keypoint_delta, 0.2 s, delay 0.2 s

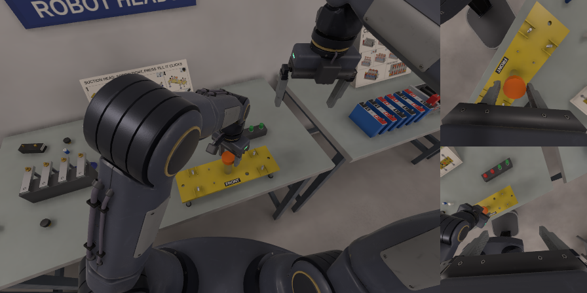R 193 310 356, 0 100 0, 100 0 -3, 110. L 30 568 370, 0 100 0, -75 0 66, 56. Base. Head 1 54. Camera 1595, 0 81 59, 100 0 0

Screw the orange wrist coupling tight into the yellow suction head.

R500500500499500500499500500 L500501500514499488484499513
